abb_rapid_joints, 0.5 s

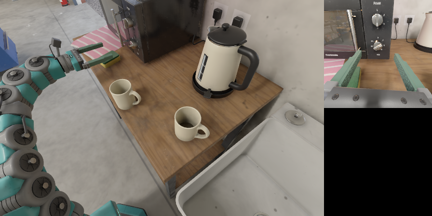R joints -62 10 -10 12 -63 25 -97, 477 549 1026, 99 5 -11, 4 -99 -11, 80. Torso joints 218. Camera 370 -67 1386, 29 51 -81, 82 -57 -6
MoveAbsJ [-62.2,9.8,-9.7,11.8,-63.1,24.7,-97.1], vmax, fine, tool0;
g_MoveTo 79.6;
Set_torso [217.5];

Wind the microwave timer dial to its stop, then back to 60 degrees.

Stop;
